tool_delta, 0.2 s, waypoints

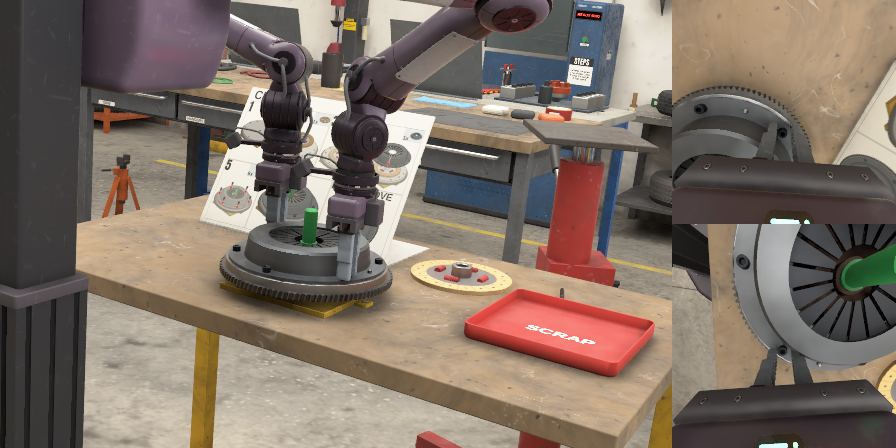R 54 426 1415, 0 100 0, 31 0 95, 20. L -67 426 1621, 0 100 0, 31 0 95, 20. Base. Camera 1296, 2 24 97, 100 -9 0

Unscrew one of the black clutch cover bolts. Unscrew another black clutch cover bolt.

R500499500500500508501 L500500500500500508500 B500500500
